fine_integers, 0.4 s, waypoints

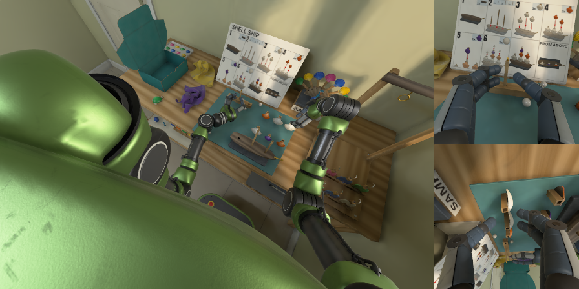R 650 -44 886, 3 32 -95, -100 -1 -3, 35, tips 0 -27 145, 12 25 146, -12 25 147. L 633 263 859, 99 11 -6, 11 -99 0, 21, tips 0 20 145, 12 -18 147, -12 -18 147. Base. Camera 85 35 1493, 37 24 -90, 55 -84 0
65002,-4366,88552,-20474,20151,3088,3459,0,-2656,14511,1151,2519,14639,-1151,2506,14656,63312,26336,85876,-22232,-1279,-21035,2069,0,1963,14539,1151,-1813,14660,-1152,-1820,14652,0,0,0

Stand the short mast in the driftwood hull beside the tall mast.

65014,-4342,88501,-20474,20151,3092,3518,0,-2683,14517,1151,2600,14636,-1152,2588,14653,66001,26658,85680,-22242,-1284,-21024,1105,0,1468,14431,1152,-1513,14610,-1151,-1520,14602,-2,37,0
